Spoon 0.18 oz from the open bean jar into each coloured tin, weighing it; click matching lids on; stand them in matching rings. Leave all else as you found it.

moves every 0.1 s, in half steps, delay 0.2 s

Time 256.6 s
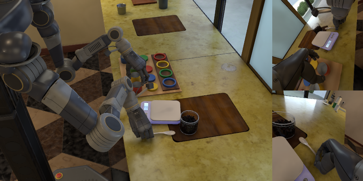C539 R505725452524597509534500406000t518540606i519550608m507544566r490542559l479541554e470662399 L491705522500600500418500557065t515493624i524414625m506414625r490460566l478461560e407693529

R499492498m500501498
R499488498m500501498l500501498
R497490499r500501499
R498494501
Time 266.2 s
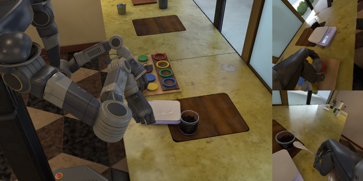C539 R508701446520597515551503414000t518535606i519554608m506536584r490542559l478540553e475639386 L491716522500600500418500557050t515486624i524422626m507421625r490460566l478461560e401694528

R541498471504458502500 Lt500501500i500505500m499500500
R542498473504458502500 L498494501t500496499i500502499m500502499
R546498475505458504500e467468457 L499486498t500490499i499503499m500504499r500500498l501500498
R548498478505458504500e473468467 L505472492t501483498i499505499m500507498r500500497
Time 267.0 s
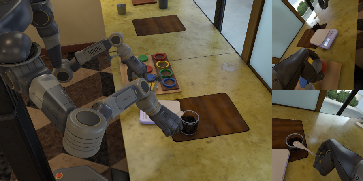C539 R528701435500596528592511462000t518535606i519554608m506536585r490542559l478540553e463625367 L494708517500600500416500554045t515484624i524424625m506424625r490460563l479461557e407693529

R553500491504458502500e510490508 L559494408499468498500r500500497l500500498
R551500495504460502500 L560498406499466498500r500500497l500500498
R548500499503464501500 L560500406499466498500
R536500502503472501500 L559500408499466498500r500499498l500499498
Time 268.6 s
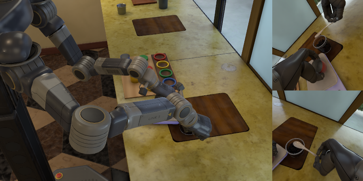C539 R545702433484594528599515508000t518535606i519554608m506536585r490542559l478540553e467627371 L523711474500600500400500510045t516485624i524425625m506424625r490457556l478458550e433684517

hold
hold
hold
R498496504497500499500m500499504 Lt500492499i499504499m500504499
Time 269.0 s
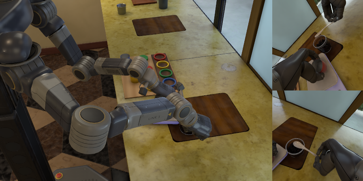C539 R545701433484594528599515508000t518535606i519554608m506536585r490542559l478540553e467627371 L523711474500600500400500510045t516485624i524425625m506424625r490457556l478458550e433684517

R498494504495500499500 L497498502t500501500i500501500m500501500
R498490504490500499500m500499504 L497496502t500502500i500498500m500498500
R497486502487500501500m500499504e515470514 L497490502t500502500i500497500m500497500
R497482502484500500500m499499504 L498476504t500503500i500496500m500496500
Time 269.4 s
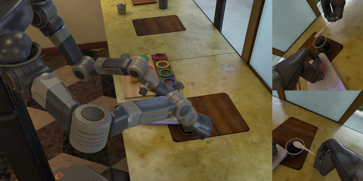C539 R545701433484595526599515507000t518535606i519554608m506535589r490542559l478540553e468624371 L523711474500600500400500510048t516486624i524424625m506424625r490457556l478458550e433684517

R496482505483500499500m499500505 L499462505500502500500t500507500i500492500m500492500r500501502l500501501
R496484505484500500500 L502458515500508500500i500492500m500492500r500503503l501502505
R499482505484500500500 L504460530500516500500t499504500r500502506l500501504
R499482505483500499500 L507470550500526500500t499501500m500498500r500501504l501502504
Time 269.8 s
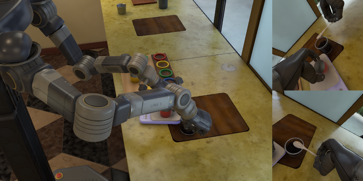C539 R545697433484598513599516505000t518535606i519554608m505534595r490542559l478540553e471617375 L523704476500600500401500513062t516492624i524416625m507415625r490459558l478459552e435682517

R497484507483500499500 L511480565500536500500l500501504
R497484507484500500500 L513486576500542500500r500500502l501501504
R498486508486500499500 L515488580500544500500r500500502
R499488505490500499500e510480520 L515490580500544500500r500500502
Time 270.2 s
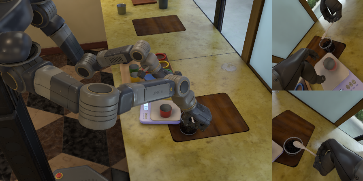C539 R545694433484599500599516503000t518535606i519554608m505534595r490542559l478540553e474612379 L526699489500600500407500537065t515494624i524414625m507413625r490460562l478461558e437682524

R496492505493500500500e507484515 L514488578500546500500r500500502l500500501
Re505498509 L513488576500546500500r500500502
L516488577500544500500r500500502
L514490578500544500500
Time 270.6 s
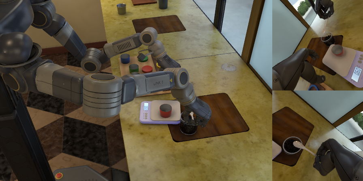C539 R545692434485599494599516502000t518535606i519554608m505534595r490542559l478540553e475609382 L529697504500600500423500563065t515494624i524414625m507413625r490460564l479461559e443678532

L513488576500544500500
L512488574500542500500
L513490569500538500500
L509492550500530500500
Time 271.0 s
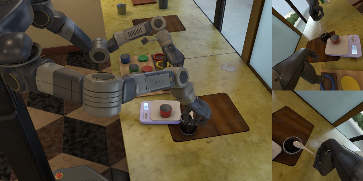C539 R545692434485599494599516502000t518535606i519554608m505534595r490542559l478540553e475609382 L533695521500600500448500585065t515494624i524414625m507413625r490460566l479461560e452668541

R497498499 L503494533501520497500
L499496514
L498498504
hold
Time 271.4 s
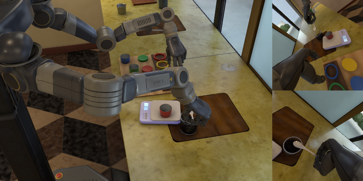C539 R545692434484599494599516502000t518535606i519554608m505534595r490542559l478540553e475609382 L535694531500600500466500594065t515494624i524414625m507413625r490460566l479461560e456661545

hold
hold
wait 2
L496498498
hold
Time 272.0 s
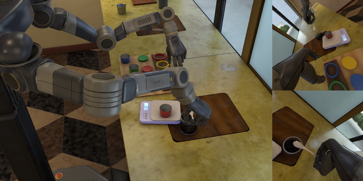C539 R545692434484599494599516502000t518535606i519554608m505534595r490542559l478540553e475609382 L535694531500600500466500594065t515494624i524414625m507413625r490460566l479461560e456661545

hold
hold
R498494501493500500500
R498486504483498499500
R501478509470496497500
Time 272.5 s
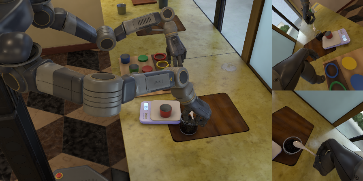C539 R545692434484598492599516502000t518535606i519554608m505534595r490542559l478540553e476609383 L535694531500600500466500594065t515494624i524414625m507413625r490460566l479461560e456661545

R500474512460494496500
R500472516453494496500e529468579
R500472519450494495500
R500472523449494493500
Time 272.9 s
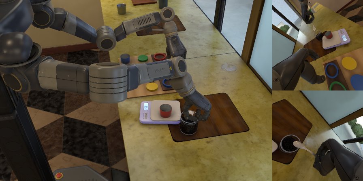C539 R546687435488593465599514502000t518535606i519554608m505534595r490542559l478540553e481602395 L535694531500600500466500594065t515494624i524414625m507413625r490460566l479461560e456661545

R497478525449494493500
R498482527452494494500e520522584
R499488529453494496500e516538577
R497504525460494496500e513544572
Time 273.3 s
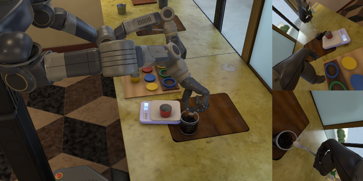C539 R546681438494576435600510502000t518535606i519554608m505534595r490542559l478540553e486602414 L535694531500600500466500594065t515494624i524414625m507413625r490460566l479461560e456661545

R495522522470496497500e508550556
R495538515482498497500e506556541
R496550509e502556520
R498548504504500500500e503550501
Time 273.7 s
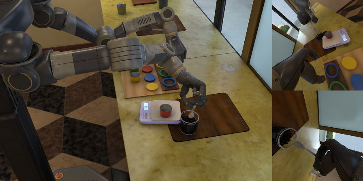C539 R546683443498556417600508503000t518535606i519554608m505534595r490542559l478540553e488613426 L535694531500600500466500594065t515494624i524414625m507413625r490460566l479461560e456661545

R497542499513500502500e501538486
R497536495523500500500e501518471
R498528492532500499500
R499524494537498499500
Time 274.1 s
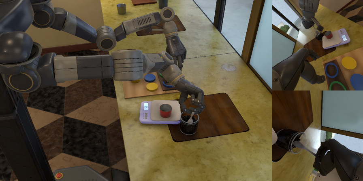C539 R546694444498560420600508503000t518535606i519554608m505534595r490542559l478540553e488620423 L535694531500600500466500594065t515494624i524414625m507413625r490460566l479461560e456661545

R499522494538498501500
R499518494539500502500
R498512492539500500500
R497506488539500500500e485498432
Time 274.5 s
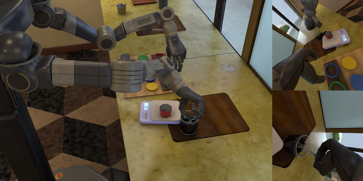C539 R546701444498582443600507506000t518535606i519554608m505534595r490542559l478540553e487621409 L535694531500600500466500594065t515494624i524414625m507413625r490460566l479461560e456661545

R497502483538500501500 Le506494499
R498498480538500501500
R498498480540500501500 L497498499500500500500
R497502479539500502500
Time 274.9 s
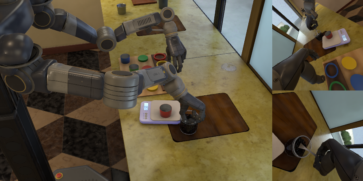C539 R546702442498594465600505508000t518535606i519554608m505534595r490542559l478540553e482620393 L535693531500600500466500594065t515494624i524414625m507413625r490460566l479461560e456661545

R499502479538500501500
R499506482538500501500
R498508485538500501500
R497508490538500501500
